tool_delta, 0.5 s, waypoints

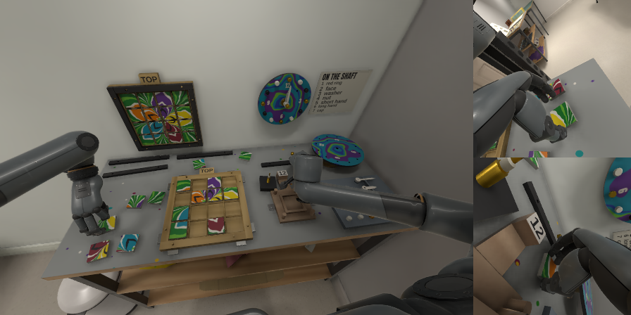R 262 527 468, 51 85 15, -19 -6 98, 39, tips 17 19 123, 26 79 125, 6 71 123, -13 42 57. L -411 498 256, -1 100 0, -37 -1 93, 60, tips 17 -9 124, 27 -85 125, 6 -85 125, -13 -40 66. Base. Camera 546, 0 69 72, 100 0 0

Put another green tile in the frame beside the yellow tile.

R500500501500500500485t501509499i499492499m500500500r500500500 L497501535501499500500t500500500i500500500m500501500r500500499 B500500500
